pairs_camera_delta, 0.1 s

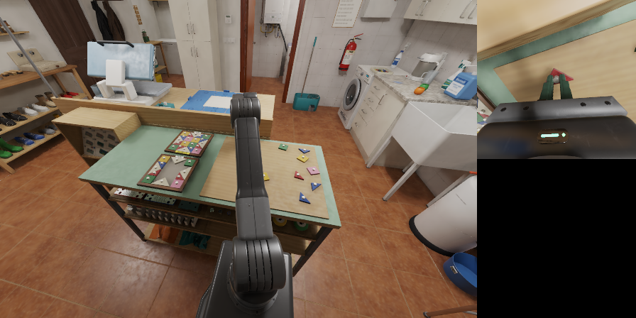R 65 -150 1046, 0 74 67, 91 28 -31, 12. Base. Head 11 42. Camera 666, 0 -74 -67

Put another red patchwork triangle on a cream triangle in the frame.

position x=-43 y=+14 z=-24 rotation rx=-0.1 ry=-3.0 rz=-2.7 grip=-11 | base forward=+0 left=+0 turn_left=+0.0
